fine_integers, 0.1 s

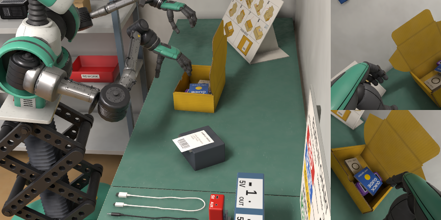R 506 57 154, 4 -3 -100, 99 11 3, 96, tips 15 -12 123, 21 106 124, 4 106 125, -12 107 121, -27 101 104. L 557 370 204, 37 -25 -90, -84 31 -43, 59, tips 15 -10 125, 21 -84 125, 4 -84 125, -12 -84 121, -28 -86 109. Base. Camera 581 -1538 982, -6 85 -53, 100 2 -8
50567,5744,15380,20650,23012,-15,9600,1508,-1206,12290,2081,10582,12416,377,10582,12500,-1236,10658,12139,-2735,10106,10402,55651,36981,20409,-16295,24065,-6351,5911,1497,-989,12460,2076,-8386,12543,382,-8414,12510,-1222,-8443,12144,-2774,-8628,10925,0,0,0

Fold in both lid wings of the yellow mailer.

51122,4816,15887,20567,22698,553,9141,1507,-156,12390,2081,10082,12516,377,9930,12500,-1237,9893,12140,-2784,9499,10706,56582,36797,20576,-16223,23964,-6574,5911,1489,-993,12463,2076,-8443,12542,383,-8433,12513,-1226,-8503,12142,-2780,-8607,10958,3,1,-1
